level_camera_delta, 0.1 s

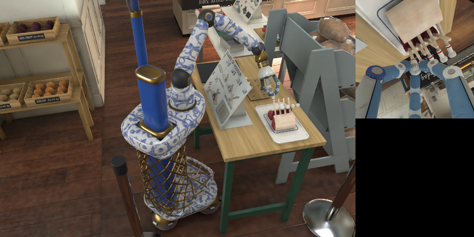R 470 1007 1316, 28 76 -59, 59 -62 -51, 16, tips 0 -16 147, 14 9 147, -13 8 146. Base. Camera 1182, -3 66 75, 100 5 0

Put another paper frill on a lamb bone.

R501508494500500500485t500503499i495498498m506497497 B500500500
